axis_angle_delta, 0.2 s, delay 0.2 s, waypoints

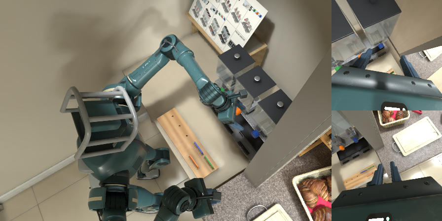R 420 -216 443, 56 14 -82, 25 -97 1, 20. L 549 86 391, 60 -13 -79, -21 -98 1, 79. Base. Camera 358 -338 1392, -9 42 -90, 99 0 -11

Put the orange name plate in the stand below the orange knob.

right position: 0.0 0.0 0.0; rotation: -0.26 0.28 0.92 0.3
left position: -5.9 -2.4 -7.6; rotation: 0.03 0.11 0.99 12.7
base: 0.0 0.0 0.0
